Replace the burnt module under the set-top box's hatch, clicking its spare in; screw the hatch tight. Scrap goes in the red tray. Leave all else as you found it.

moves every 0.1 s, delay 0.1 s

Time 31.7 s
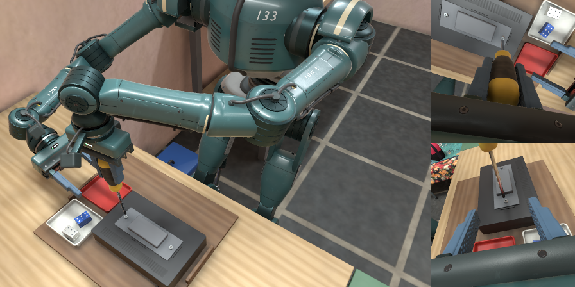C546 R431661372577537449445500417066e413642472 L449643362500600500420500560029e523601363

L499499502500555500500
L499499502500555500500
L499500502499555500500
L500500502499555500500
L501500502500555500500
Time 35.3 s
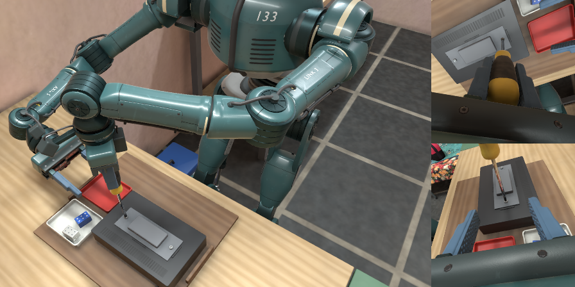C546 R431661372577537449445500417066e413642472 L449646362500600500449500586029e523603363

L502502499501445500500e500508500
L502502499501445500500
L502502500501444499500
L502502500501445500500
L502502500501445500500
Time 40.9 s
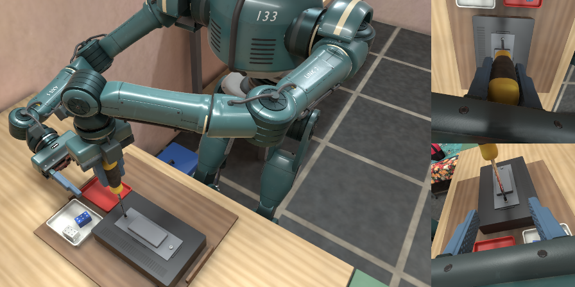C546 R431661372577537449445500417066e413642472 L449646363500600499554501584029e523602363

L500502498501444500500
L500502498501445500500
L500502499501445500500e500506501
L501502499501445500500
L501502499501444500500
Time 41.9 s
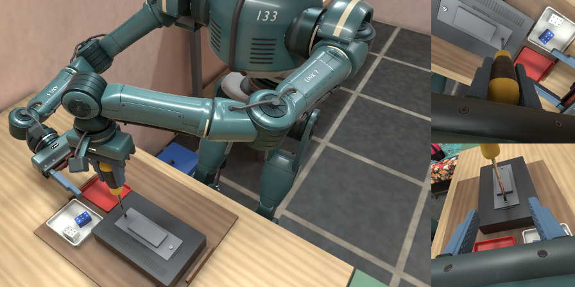C546 R431661372577537449445500417066e413642472 L449646362500600499401500514029e523605363

L502502501501445500500e501507500
L502502501501445500500
L501502501501445500500
L501502502501444500500
L501502502501448501500
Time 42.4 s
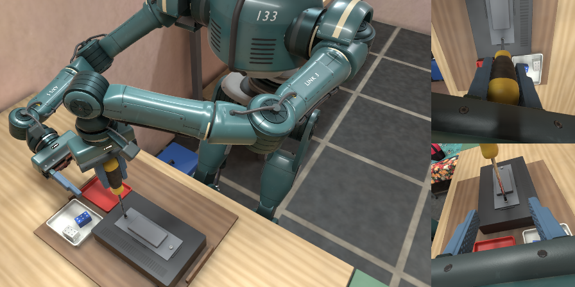C546 R431661372577537449445500417066e413642472 L450646362500600500435500424029e523607363

L501500502501467501500
L500497501501487500500
L500493500
L500490501500504500500
L500493499500522500500
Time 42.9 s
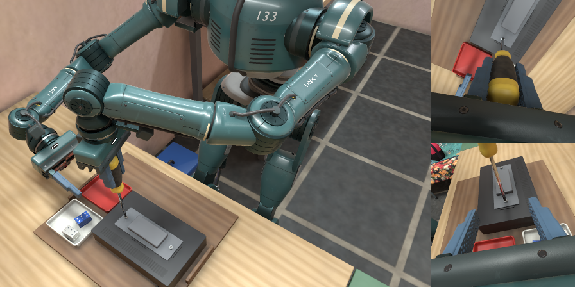C546 R431661372577537449445500417066e413642472 L450644362500600500468500405029e523606363

L499497498500542500500
L498500498500553500500
L498500499500555500500
L499500500500555500500
L499499500500554500500e499500501
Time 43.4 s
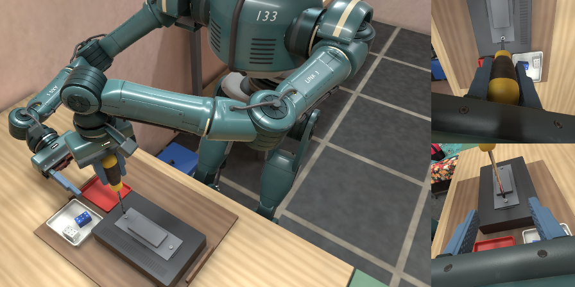C546 R431661372577537449445500417066e413642472 L450643362500600500410500457029e523604363

L498499499499554500500
L498500500500555500500
L498500501500555500500
L498500501500555500500
L498499501500556500500
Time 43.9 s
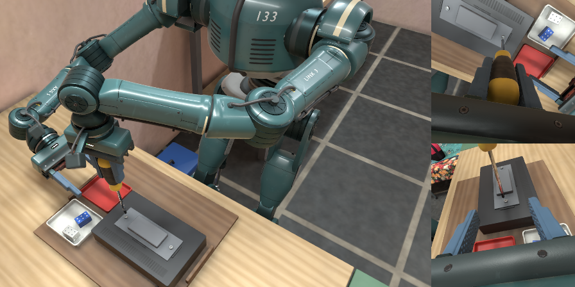C546 R431661372577537449445500417066e413642472 L449643362500600500415500552029e522602364

L499500502500555500500
L499500502500555500500
L500499501500555500500
L500499502500555500500
L500500502500554500500
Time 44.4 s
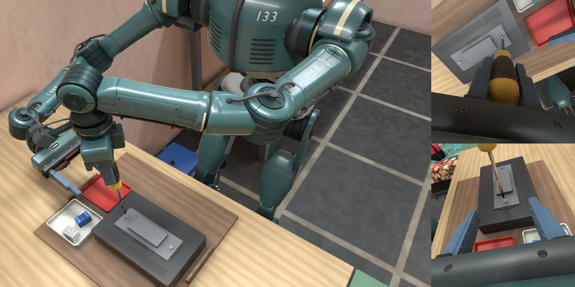C546 R431661372577537449445500417066e413642472 L448643363500600500498500600029e522601364

L501500502500555500500
L501500501500555500500
L502500501500555500500
L502500501500555500500
L501499501500555500500
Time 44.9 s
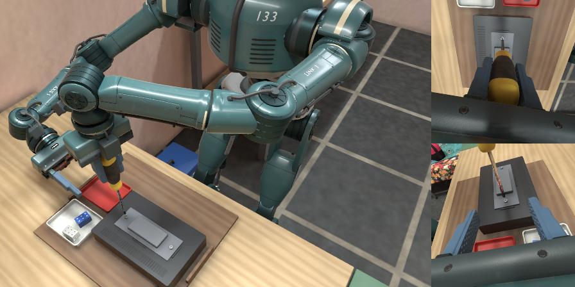C546 R431661372577537449445500417066e413642472 L449643364500600500583500555029e523600363

L501499500500555500500
L502500500499554500500
L502500500499551500500
L501500500500533500500
hold
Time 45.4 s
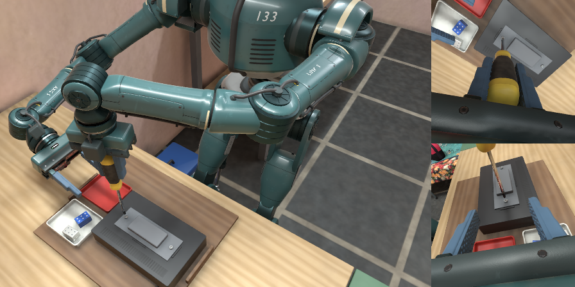C546 R431661372577537449445500417066e413642472 L450643364500600500594500465029e524599362

L500500500500502500500
hold
hold
L501503500
L501506500
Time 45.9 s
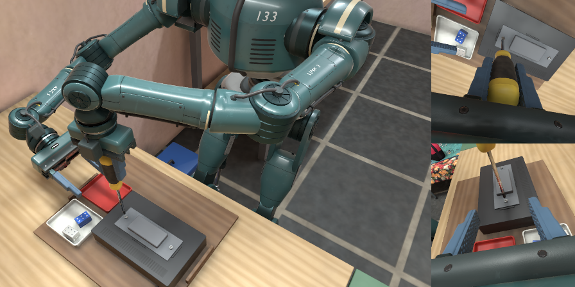C546 R431661372577537449445500417066e413642472 L450643364500600500592500461029e524599362

L501508499
L500507500500496500500e499508500
L499505500500478500500
L498502500500458500500
L498502500500448500500
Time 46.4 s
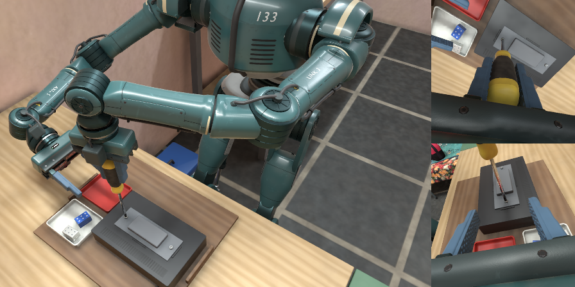C546 R431661372577537449445500417066e413642472 L450646364500600500600500490029e524602362

L498502500500446500500
L499502499501445500500
L499502498501445500500
L499502499501445500500
L499502499500445500500
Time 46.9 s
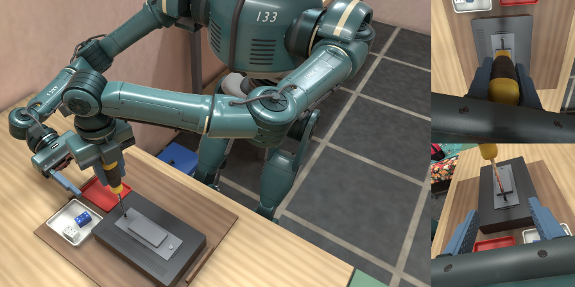C546 R431661372577537449445500417066e413642472 L449646363499600500563500577029e523602363

L500502499500446500500
L500502498501446500500
L501502498501445500500e499505501
L501502498501445499500
L501502499501445499500
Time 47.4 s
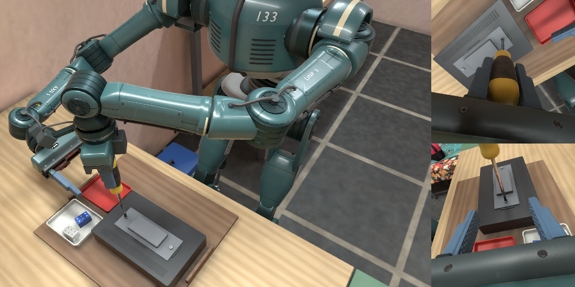C546 R431661372577537449445500417066e413642472 L449646362499600500471500596029e523603363

L501502499501445500500
L502502499501445500500
L502502499501446500500
L502502500501446500500
L502502500501446500500e500506500
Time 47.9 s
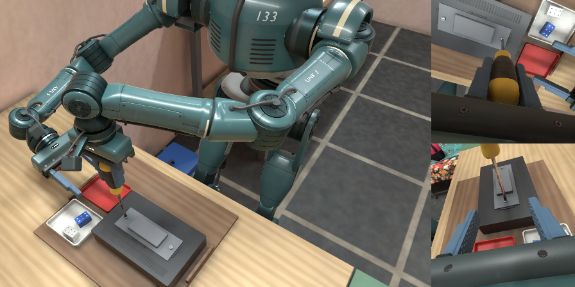C546 R431661372577537449445500417066e413642472 L449645362499600499404500529029e523604363

L502502500501445500500
L502502501501445500500
L502502501501445500500
L502502501501445500500
L501502501501445500500
